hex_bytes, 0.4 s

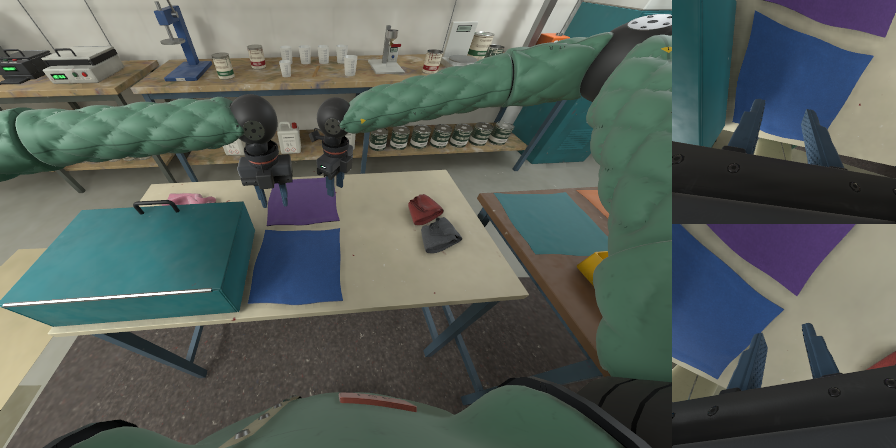R -2 454 551, 0 100 0, 55 0 84, 39. L -156 410 443, 0 100 0, 99 0 12, 41. Base. Head -5 48. Camera 626, 0 75 67, 100 0 0

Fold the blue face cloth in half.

7D881B8848077F7ACEA5D65F99583C805803841A81800800800800800
